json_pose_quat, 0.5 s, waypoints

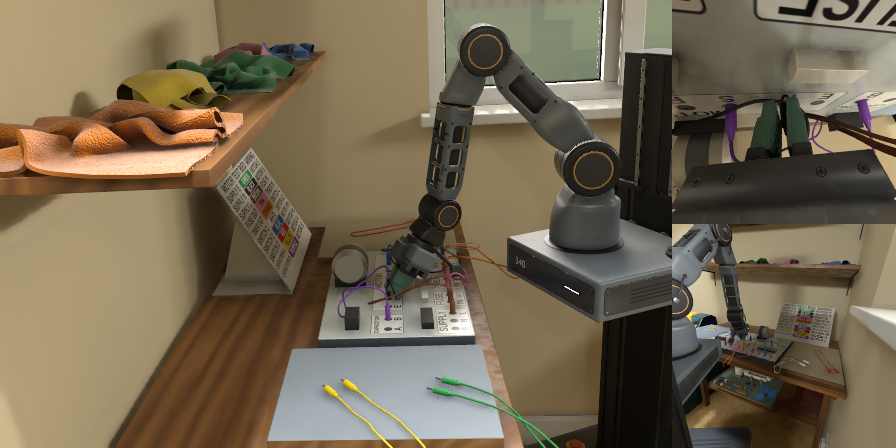R 431 -137 58, 56 -5 -83, 8 100 0, 10. Base. Camera 1025 1191 676, -32 -90 -31, -93 35 -6
{"arm": {"position": [0.431, -0.137, 0.058], "rotation": [0.294, 0.040, 0.955, -0.011], "gripper": 0.010}, "base": [0.000, 0.000, 0.000]}

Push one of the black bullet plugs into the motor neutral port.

{"arm": {"rotation": [0.286, 0.040, 0.957, -0.011], "gripper": 0.025}}
